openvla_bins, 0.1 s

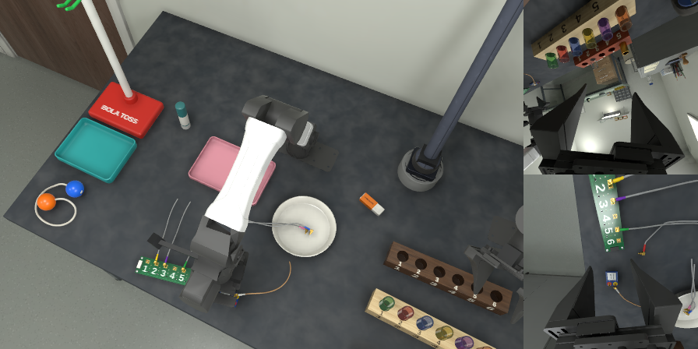R -137 217 978, -10 45 89, 23 -86 46, 62. L 426 234 833, -46 85 25, 50 48 -72, 75. Camera 1048, -1 -44 -90

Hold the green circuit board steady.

127 131 138 130 130 127 211 128 128 128 128 128 128 255
